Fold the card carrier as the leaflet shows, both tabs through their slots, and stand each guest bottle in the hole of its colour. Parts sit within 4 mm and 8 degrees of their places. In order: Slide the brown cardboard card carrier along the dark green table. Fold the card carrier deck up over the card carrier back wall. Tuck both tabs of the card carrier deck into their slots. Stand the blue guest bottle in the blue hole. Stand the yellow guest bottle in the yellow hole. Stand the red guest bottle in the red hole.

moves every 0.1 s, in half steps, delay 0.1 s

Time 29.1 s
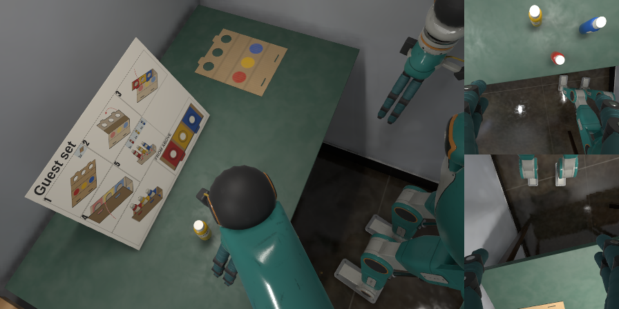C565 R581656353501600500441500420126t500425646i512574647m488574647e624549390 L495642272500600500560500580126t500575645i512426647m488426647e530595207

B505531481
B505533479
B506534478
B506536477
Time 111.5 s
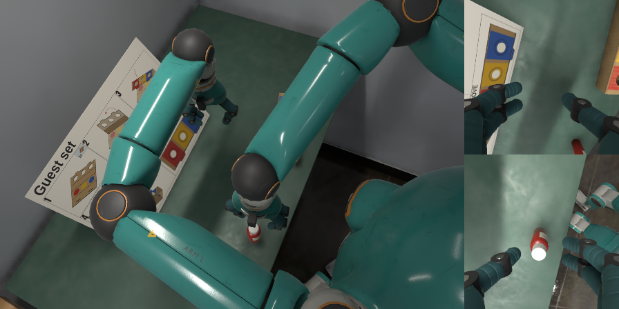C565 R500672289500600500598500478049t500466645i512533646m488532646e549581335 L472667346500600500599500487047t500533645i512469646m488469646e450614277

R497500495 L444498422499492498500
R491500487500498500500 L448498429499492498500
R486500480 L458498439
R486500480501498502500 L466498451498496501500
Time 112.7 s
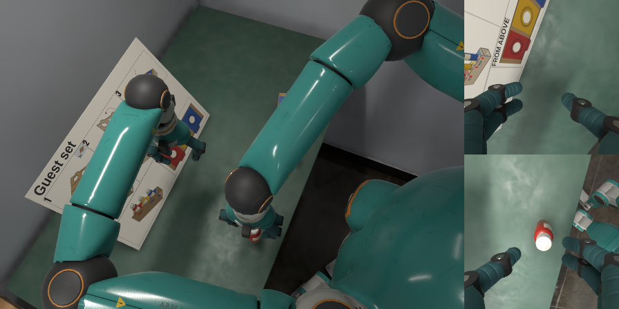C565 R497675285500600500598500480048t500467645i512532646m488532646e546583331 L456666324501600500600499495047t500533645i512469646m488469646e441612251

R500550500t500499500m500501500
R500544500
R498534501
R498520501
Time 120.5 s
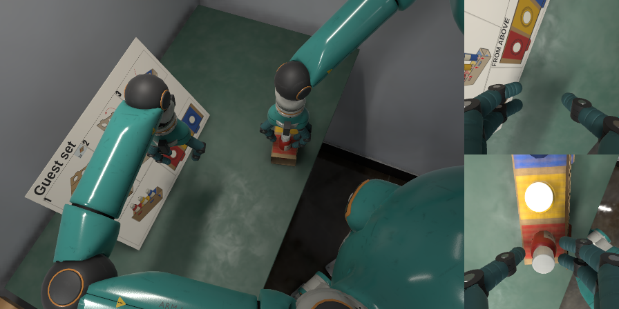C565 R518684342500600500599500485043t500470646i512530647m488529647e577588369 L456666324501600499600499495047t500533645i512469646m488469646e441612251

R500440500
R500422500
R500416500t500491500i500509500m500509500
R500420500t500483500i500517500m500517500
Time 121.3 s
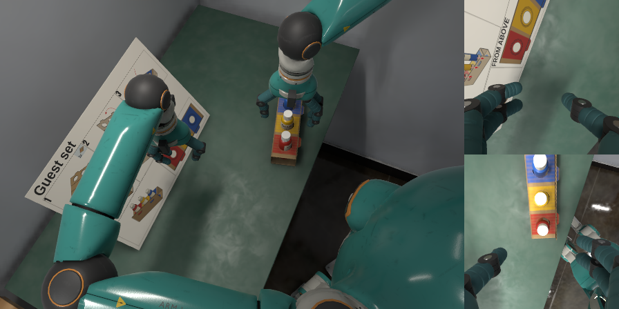C565 R518656342499600500599501485086t500448646i512551647m488551647e585575367 L456666324501600499600499495047t500533645i512469646m488469646e441612251

R500498500
hold
hold
hold
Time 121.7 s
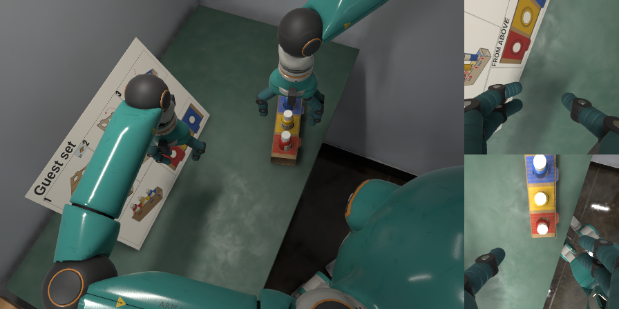C565 R518655342500600500599500485089t500446646i512552647m488553647e585574366 L456666324501600499600499495047t500533645i512469646m488469646e441612251

hold
hold
hold
hold
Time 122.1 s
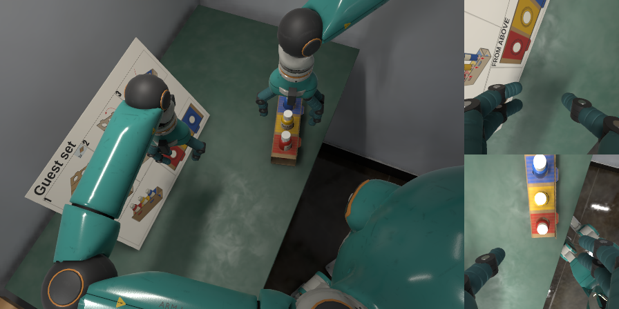C565 R518655342500600500599500485089t500446646i512552647m488553647e585574366 L456666324501600500600499495047t500533645i512469646m488469646e441612251

done
